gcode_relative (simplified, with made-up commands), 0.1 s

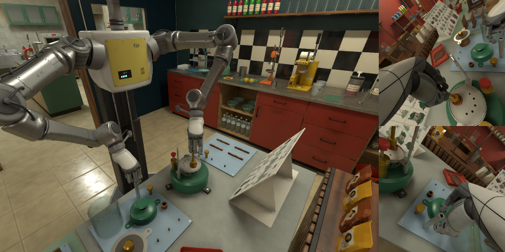R 423 -242 121, 1 0 -100, 100 0 1, 15, tips 15 28 134, 17 73 135, 7 47 80, -11 43 71. L 544 2 209, 0 1 -100, -67 74 0, 6, tips 17 -39 134, 25 -60 135, 6 -62 135, -11 -46 61. Base. Camera 980 -506 700, -59 65 -48, 74 67 0

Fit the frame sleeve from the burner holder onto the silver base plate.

T1 G91 G1 X0.0 Y0.0 Z0.0 A0.0 B0.0 C0.0 S15.1
T2 G91 G1 X0.7 Y1.3 Z0.7 A-0.1 B0.2 C-11.2 S0.0
T2 M100 (thumb) -1.0 -0.1 -1.0
